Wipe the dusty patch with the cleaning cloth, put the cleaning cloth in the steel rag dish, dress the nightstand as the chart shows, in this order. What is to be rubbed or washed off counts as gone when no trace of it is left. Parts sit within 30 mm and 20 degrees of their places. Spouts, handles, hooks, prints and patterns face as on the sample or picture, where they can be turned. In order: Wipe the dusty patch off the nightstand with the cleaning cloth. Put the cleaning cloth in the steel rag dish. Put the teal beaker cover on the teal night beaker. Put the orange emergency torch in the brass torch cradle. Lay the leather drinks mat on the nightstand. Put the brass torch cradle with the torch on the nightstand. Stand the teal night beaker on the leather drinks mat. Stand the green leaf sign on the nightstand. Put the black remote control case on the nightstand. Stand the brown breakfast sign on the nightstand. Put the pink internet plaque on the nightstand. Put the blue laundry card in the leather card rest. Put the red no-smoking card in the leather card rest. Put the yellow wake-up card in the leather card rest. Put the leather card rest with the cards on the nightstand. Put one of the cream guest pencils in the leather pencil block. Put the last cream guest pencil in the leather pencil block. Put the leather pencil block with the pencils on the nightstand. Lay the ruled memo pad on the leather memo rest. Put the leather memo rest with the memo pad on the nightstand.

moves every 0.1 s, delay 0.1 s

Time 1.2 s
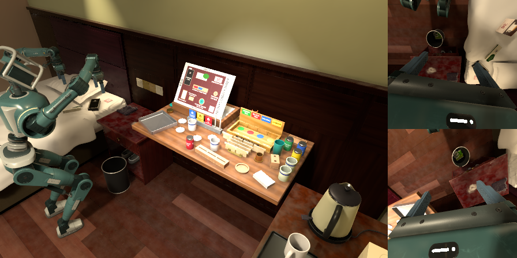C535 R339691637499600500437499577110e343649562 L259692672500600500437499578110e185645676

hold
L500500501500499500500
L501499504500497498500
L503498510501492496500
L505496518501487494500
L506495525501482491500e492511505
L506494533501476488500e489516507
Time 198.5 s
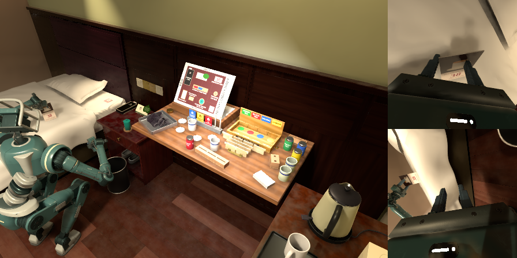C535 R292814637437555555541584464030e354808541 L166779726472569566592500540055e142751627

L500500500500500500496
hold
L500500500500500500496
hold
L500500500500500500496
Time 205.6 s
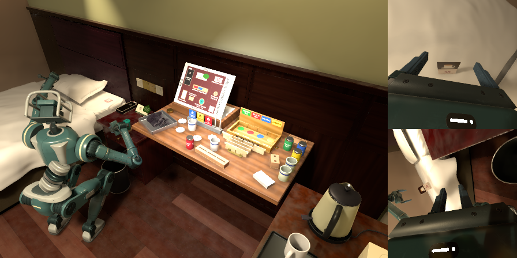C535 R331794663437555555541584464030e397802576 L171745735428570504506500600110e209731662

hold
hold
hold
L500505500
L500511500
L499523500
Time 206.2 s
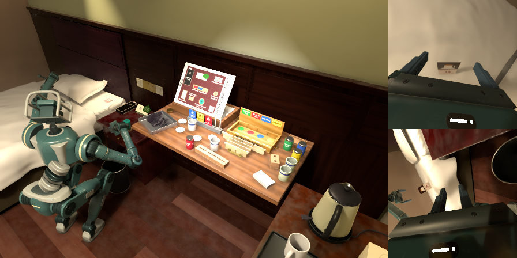C535 R331794663437555555541584464030e397802576 L170747734428570504506500600110e206733661

L500531500
L499536500
L500534501
L500526501500500500500
L500516500
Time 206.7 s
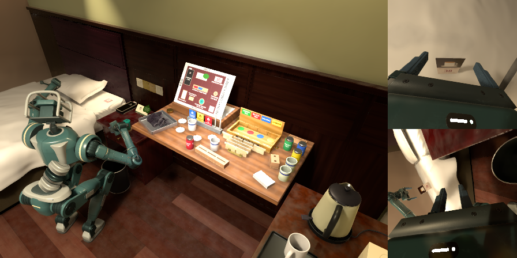C535 R331794663437555555541584464030e397802576 L170763735428569504506500600110e198741660

L500507500
hold
hold
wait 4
L500499499
hold
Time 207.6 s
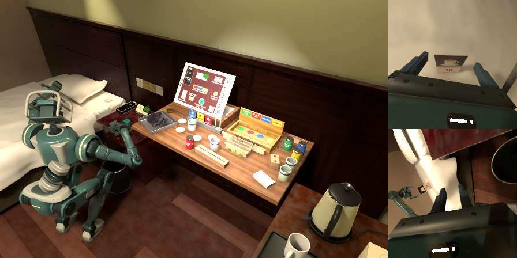C535 R331794663437555555541584464030e397802576 L170765735428570504506500600110e197742660

L499500500
hold
L500500500
hold
L502500498 B500502500
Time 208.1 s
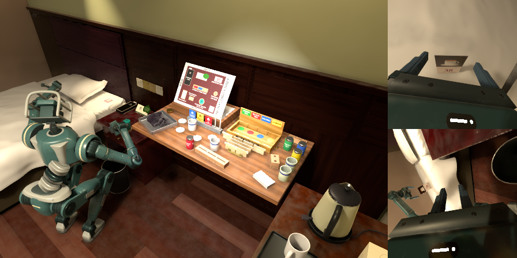C535 R331794663437555555541584464030e397802576 L170765735428570504506500600110e197742660

L504500497 B501504500
L505500495 B503507500
L508500494 B505510500
L509500492 B506512500
L510501491 B506513500
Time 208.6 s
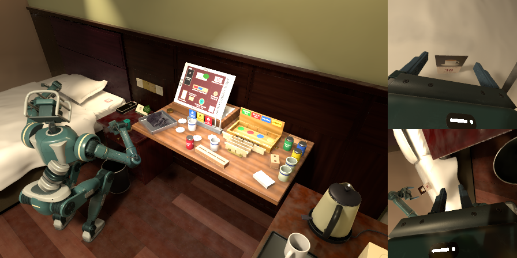C535 R328794666437555555541584464030e393802579 L170765735428570504506500600110e191742662

L510500490 B505513500
L510500491 B505513500
L509500492 B505511500
L508500493 B505510500
L506500495 B504507500
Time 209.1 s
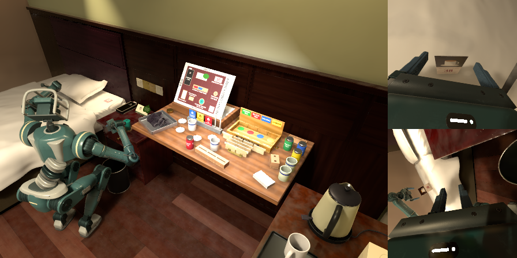C535 R322794671437555555541584464030e388802583 L170764735428569504506500600110e182743665

L503500497e499496499 B502505500
L502500498
hold
hold
hold
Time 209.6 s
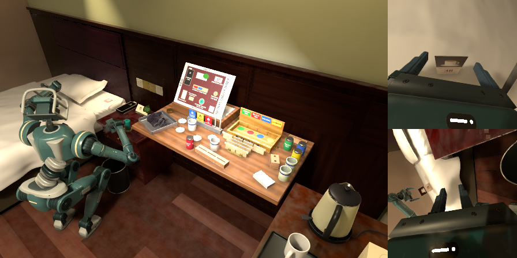C535 R322794671437555555541584464030e387802584 L170765734428570504506500600110e181742665

hold
L499501500500498500500
L498501500500496500500
L496502501500493500500
L494504501500490500500
L493506501500490500500
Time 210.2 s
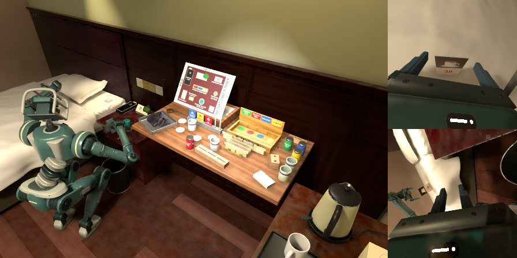C535 R322794671437555555541584464030e387802584 L168766735428570497496500600110e184742667

L493508501500491500500
L492513500500494501500
L492520500500497501500
L490523499
L492523499
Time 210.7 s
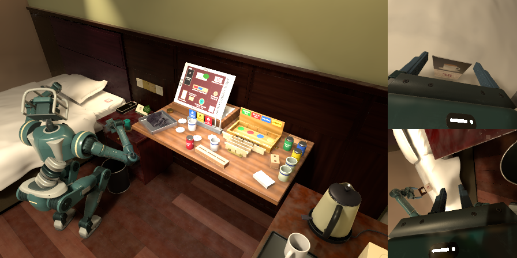C535 R322794671437555555541584464030e387802584 L163775735428569490486500599110e186746668

L493518499
L495513499
L498506500
L499502500
L500500500
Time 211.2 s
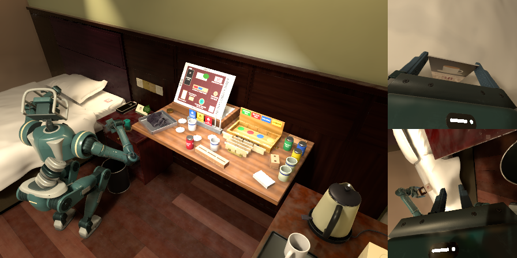C535 R322794671437555555541584464030e387802584 L162780734429569490486500599110e183748667

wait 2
L498499500
L497499501500500500496
hold
L500499500500500500496
hold
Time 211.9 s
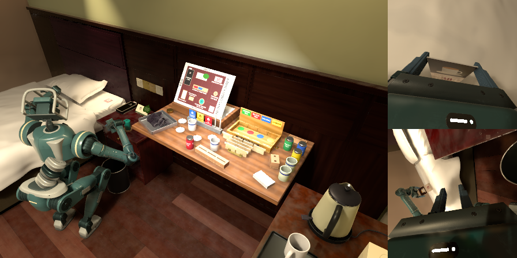C535 R322794671437555555541584464030e387802584 L161779735429569490486500599102e183748667

L500500500500500500496
hold
L500500500500500500496
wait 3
L500494500
L500487500
L500477500
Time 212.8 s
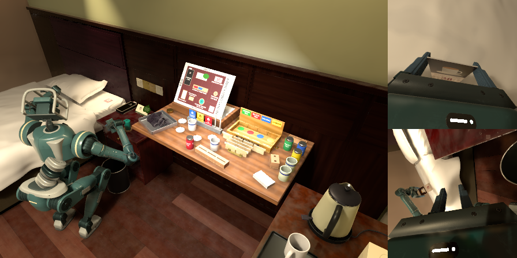C535 R321794671437555555541584464030e387802584 L161778735429569490486500599100e184747667

L500472500500501500500
L501476501501504500500e498486497
L501484501501508501500
L501492502500512501500
L501496503500515501500
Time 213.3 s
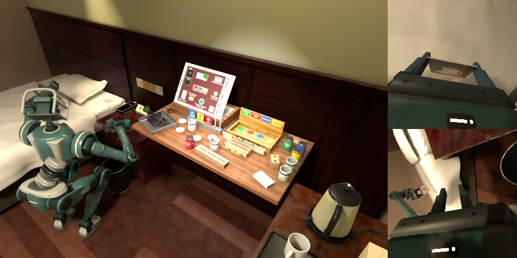C535 R322794671437555555541584464030e387802584 L161767735428569496495499600100e181742665

L502498503501518501500
L503499502501519501500
L503499502501519501500
L503499503501519501500
L503499503501519501500
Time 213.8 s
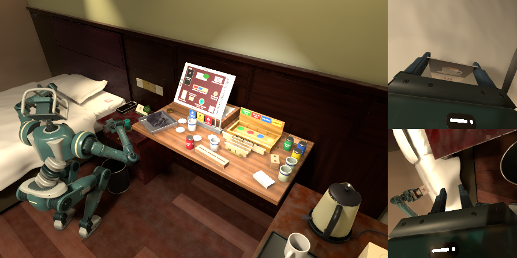C535 R322794671437555555541584464030e387802584 L163766736429567522527498596100e169743657

L504499503501519502500
L504498502501519502500
L504498502501519501500
L504499502501519501500
L505499502500519501500
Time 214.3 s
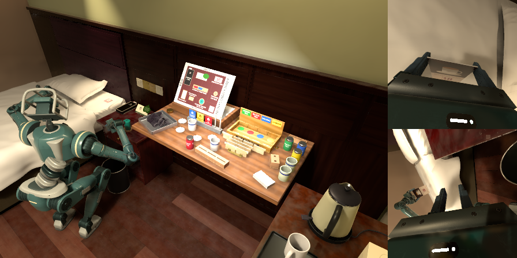C535 R322794671437555555541584464030e387802584 L165765737439564546559498581100e160746648

L505499502500519502500
L505498502501519502500
L505499501501519501500
L506499501501519501500
L507499501501520501500
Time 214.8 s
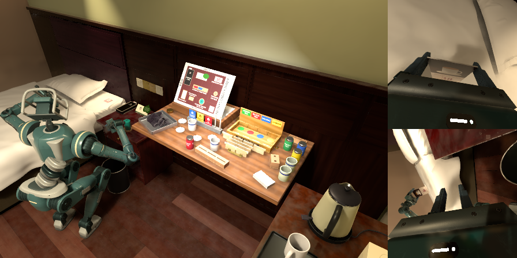C535 R322794671437555555541584464030e387802584 L167765738457562566583499555100e153749639

L508498500501520501500
L510497498501519501500
L512497498501519501500
L512496497502517500500
L511496497502515500500
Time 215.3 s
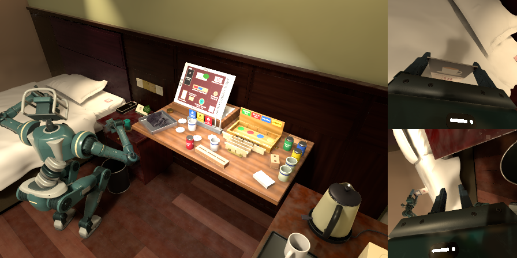C535 R322794671437555555541584464030e387802584 L173763738484560579598500520100e148752631

L509497497501512500500
L506499499500508500500
hold
hold
hold
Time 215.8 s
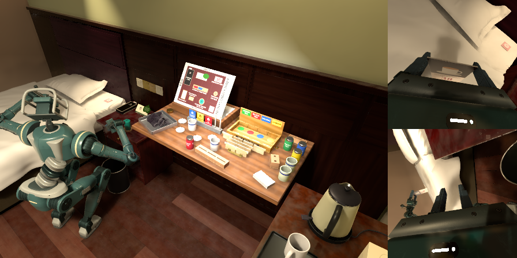C535 R322794671437555555541584464030e387802584 L176762737494559581600500508100e147753629

B500502496
B500507483
B499513465
B499520448
B499524438
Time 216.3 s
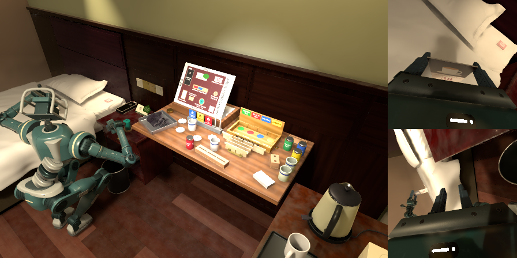C535 R327794666443555562537584460030e383802575 L190762748503559581600500497100e148753641

L500500500 B500526435
B500524439
B499520449
B499513464
B500506483
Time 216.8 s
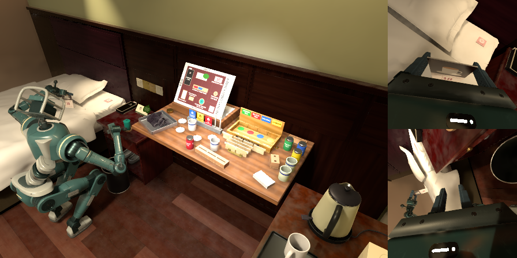C535 R334794657456555571529584454030e371802555 L214762763517559579598500479100e154753668

B500501495
B500500499
B500501497
B500502495
B500503493
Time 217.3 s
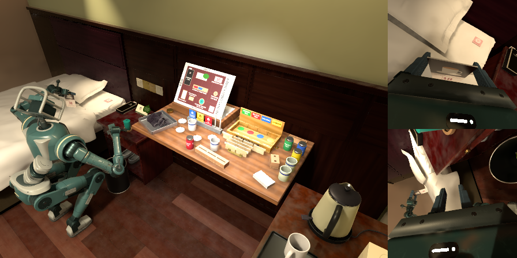C535 R334794657456555572529584453030e370802554 L216762764519559579597500477100e155753670

B500504491
B500505489
B499505488
B499505487
B500505486
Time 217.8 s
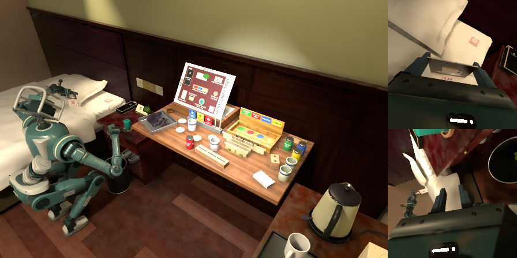C535 R335794655459555573527584452030e367802551 L221762766521559578596500474100e157753675

B500506485
B500506484
B499506483
B499507482
B499507482
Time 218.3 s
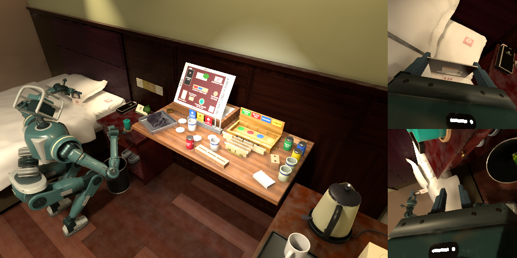C535 R337794651464555575524584451030e363802545 L230762770526559577595500468100e160753682

B500507482
B500507482
B500507482
B500507483
B500507483
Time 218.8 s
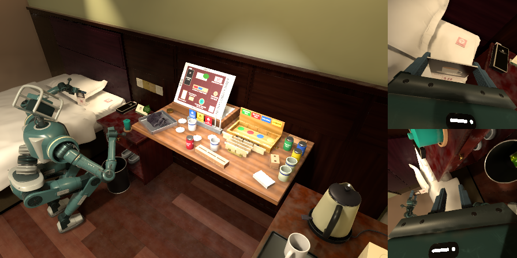C535 R339794648469555578521584449030e357802541 L239762773531559575592500462100e165753690

B499506484
B499506484
B499506485
B500505486
B500504488
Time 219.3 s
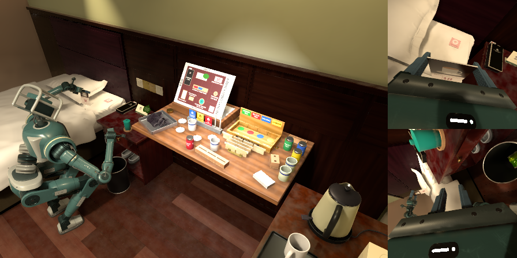C535 R340794645473555579518584448030e352802536 L248762775535559573590500457100e169753697

B500504489
B500504491
B500503492
B500502494
B500502495
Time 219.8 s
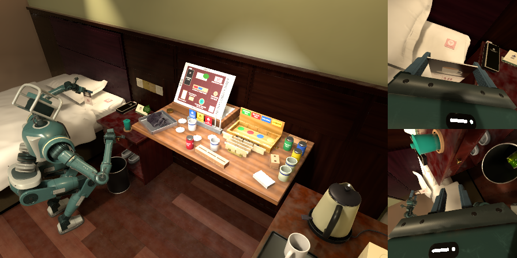C535 R341794643476555580516584448030e350802534 L253762776538559572589500454100e171753700

hold
B500501499
B500500499
hold
B499501498
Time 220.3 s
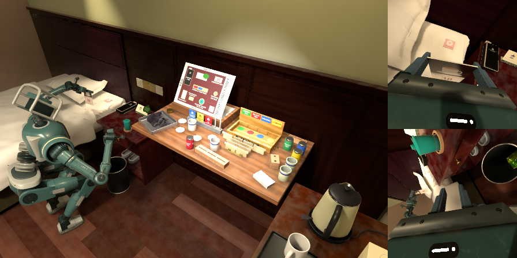C535 R341794642476555580516584448030e349802534 L254762776538559571588500453100e172753701

B499502497
B500502495
B500502495
B500502494
B500502494
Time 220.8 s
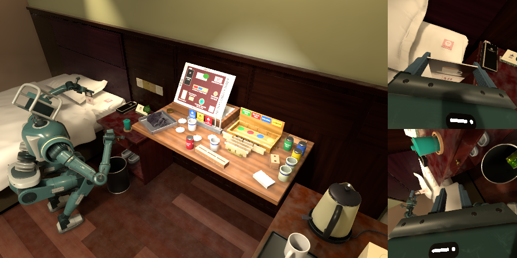C535 R341794641478555581515584447030e347802533 L256762777539559571587500452100e173753703

B500502493
B500503493
B500503492
B500504492
B499503491
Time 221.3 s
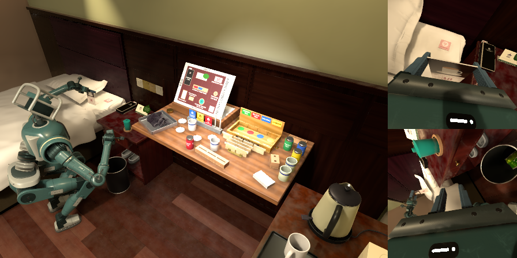C535 R342794640480555581513584447030e345802531 L261762777541559569586500449100e175753706

B499503491
B500503491
B500504491
B500504491
B500504491
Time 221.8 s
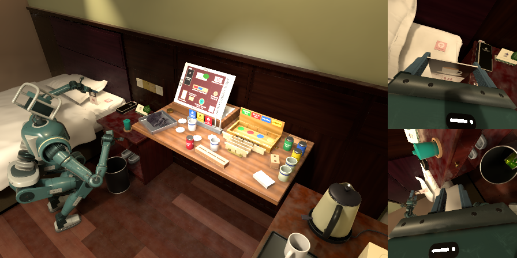C535 R342794638483555582512584447030e342802529 L266762778544559568584500446100e178753709

B500503492
B500503492
B500503493
B500503493
B499502494
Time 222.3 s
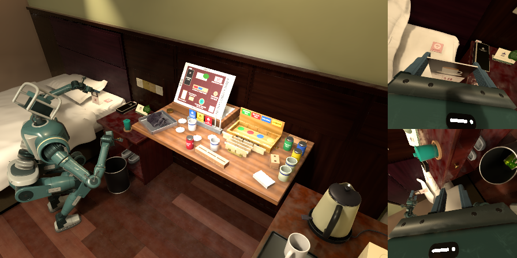C535 R343794636485555582510584446030e339802527 L271762779546559567583500444100e180753712

B499502494
B500502495
B500502496
B500501497
B500501497
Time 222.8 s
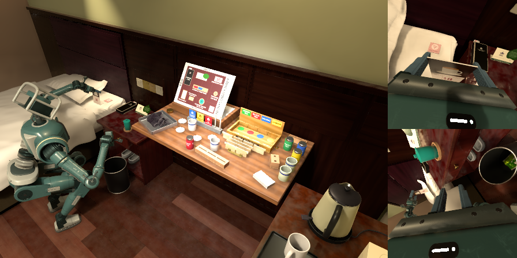C535 R343794635486555583509584446030e337802526 L273762779547559566582500442100e182753714

hold
hold
hold
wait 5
L500500500e500502501
Le500502501
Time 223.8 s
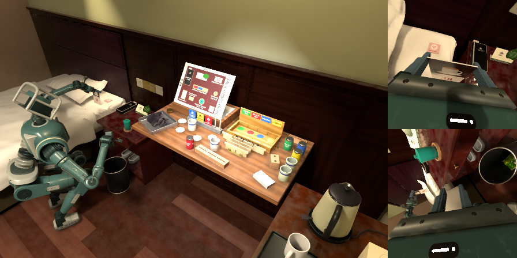C535 R343794635487555583509584446030e337802526 L273762779547559566582500442100e182753714

L500501500e500501501
Le500500501
Le500500501
Le500500501
Le500500501
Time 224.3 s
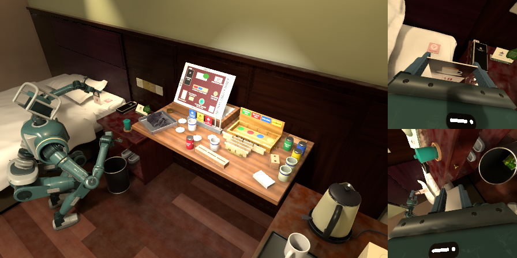C535 R343794635487555583509584446030e337802526 L273763779547559566582500442100e182753714

Le500501501
Le500501501
L500500500e499500501
Le499500501
Le499500501
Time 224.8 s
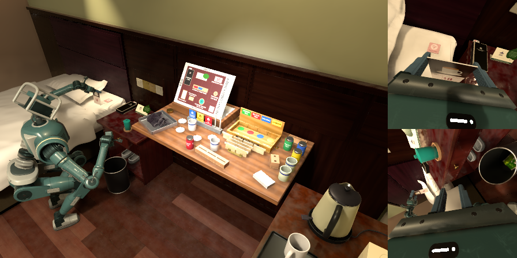C535 R343794635487555583509584446030e337802526 L273763779547559566582500442100e182754714

Le500501501
Le500501501
L500501500499500500500e500501501
Le500500501
Le514536504
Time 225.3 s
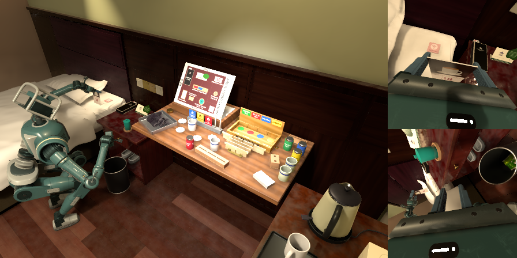C535 R343794635487555583509584446030e337802526 L273763779547559566582499442100e182754714

Re499499499 Le536575507
L497501501e536573506
hold
hold
hold
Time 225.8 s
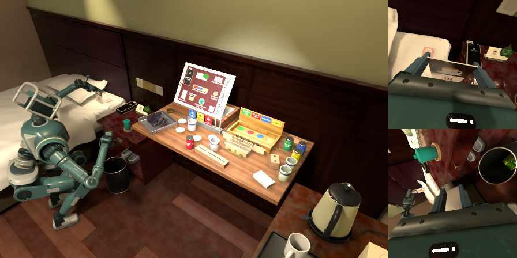C535 R343794635487555583509584446030e337802526 L279759776549558565579502439100e192765718

hold
L485512506498496499500
L495510502500498500500
L495521502499497500500
L494528503498497499500
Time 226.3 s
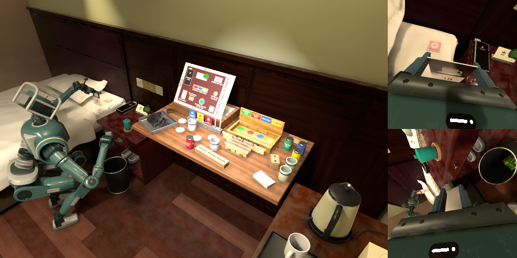C535 R343794635487555583509584446030e337802526 L272767779545560566583499444100e190775715

L496525503499498499500
L496517502499498499500
L498508500
hold
hold
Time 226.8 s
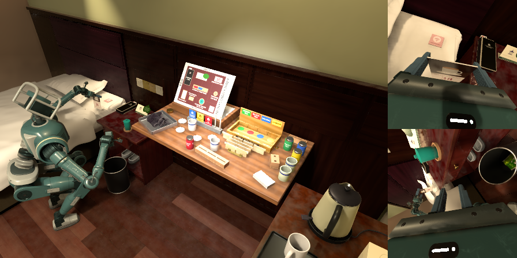C535 R343794635487555583509584446030e337802526 L271775780545560566584497446100e188779713

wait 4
L501500500
hold
hold
hold
L502499506501500500500
L503499514503501499500
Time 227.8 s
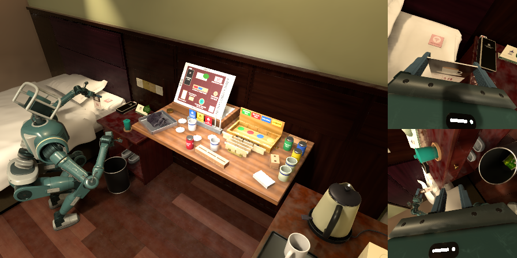C535 R343794635487555583509584446030e337802526 L271775781545560567584497446100e188779713

L506499525505501498500
L508500534506501497500
L510499540506501496500
L510499543507502496500
L510499543508502496500
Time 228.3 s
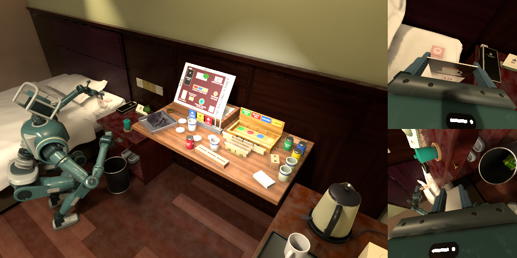C535 R343794635487555583509584446030e337802526 L275775797548552571583498444100e197780716

L510499543508501496500
L511499543508501496500
L511499543508502496500
L510499542507502496500
L510499540507501496500
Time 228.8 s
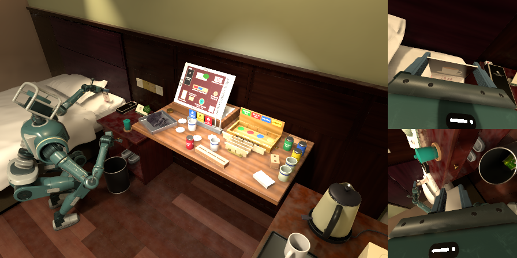C535 R343794635487555583509584446030e337802526 L280775820554538575581500441100e214779719

L508501531506500497500
L506505521504500498500
L503510511
L501513504
L500513501
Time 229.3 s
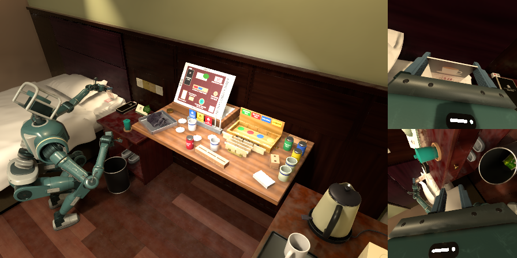C535 R343794635487555583509584446030e337802526 L283777832556531577581501441100e226774720

L500510500
hold
L500504500500500500500
hold
hold
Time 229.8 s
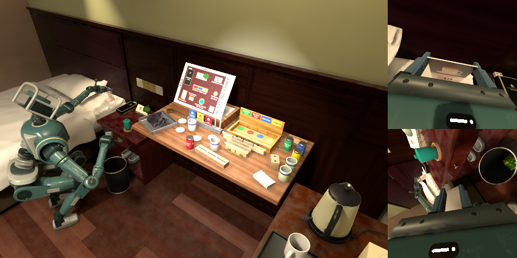C535 R343794635487555583509584446030e337802526 L282780832556530577581501441100e226775720

L499504498499498501500
L497504496499496501500
L495503494499494501500
L494502493499493501500
L493501493499492501500
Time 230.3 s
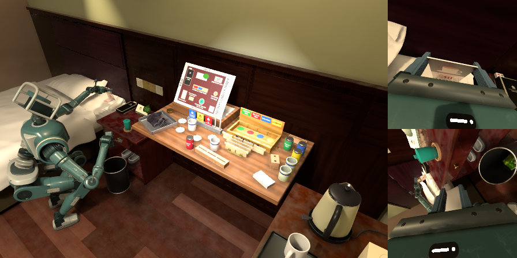C535 R343794635487555583509584446030e337802526 L280780829549531582586501449100e221779719

L493500493499492501500
L493499492499492501500
L493499492499492501500
L494499491499492501500
L494499490499493500500
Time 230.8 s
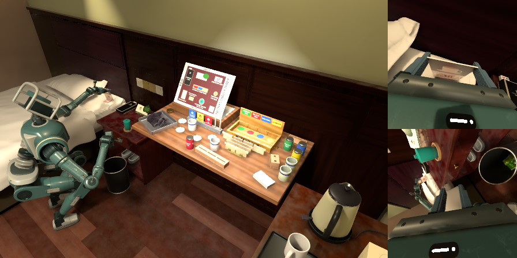C535 R343794635487555583509584446030e337802526 L277780825537533587592501461100e217784717

L494499489499493500500e491504498
L493499489499492500500e487497501
L494498487499492501500e482490503
L493499486498492501500e479484504
L493499484498492500500e479481504
